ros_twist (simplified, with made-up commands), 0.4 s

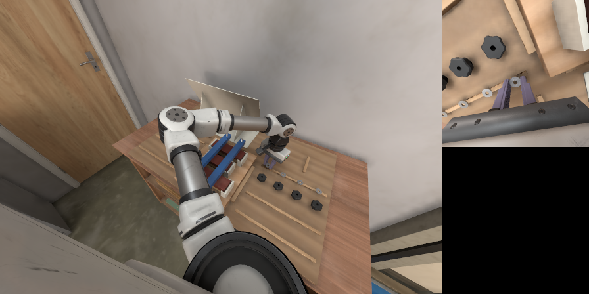R 710 -52 43, 0 0 -100, 50 87 0, 22. Base. Camera 247 26 590, 66 22 -72, 32 -95 0

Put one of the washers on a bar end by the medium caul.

twist: {linear: {x: 0.031, y: 0.111, z: 0.182}, angular: {x: 0.00, y: 0.00, z: -0.54}}
gripper: {position: 0.018}
cmd_vel: {linear: {x: 0.000, y: 0.000}, angular: {z: 0.000}}
